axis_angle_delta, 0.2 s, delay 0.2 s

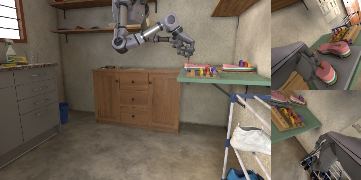R 440 -300 1016, 0 0 -100, 94 34 0, 12, tips 15 27 108, 23 65 110, 5 44 74, -11 40 66, -27 38 59. L 456 389 974, 26 -22 -94, -81 47 -34, 0, tips 21 -44 80, 20 -47 124, 5 -44 74, -11 -40 67, -27 -38 60. Base. Camera 461 -1401 1049, -28 94 -22, 96 29 0

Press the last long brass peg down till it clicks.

right position: 0.0 0.0 0.0; rotation: 0.56 -0.34 0.75 0.1; gripper: 1.2; thumb: 0.0 0.0 0.0; index: 0.0 0.0 0.0; middle: 0.0 0.0 0.0; ring: 0.0 0.0 0.0; little: 0.0 0.0 0.0
left position: 0.3 0.0 -1.1; rotation: 0.32 0.94 0.08 0.2; thumb: 0.0 0.0 0.0; index: 0.0 0.0 0.0; middle: 0.0 0.0 0.0; ring: 0.0 0.0 0.0; little: 0.0 0.0 0.0
base: 0.0 0.0 0.0
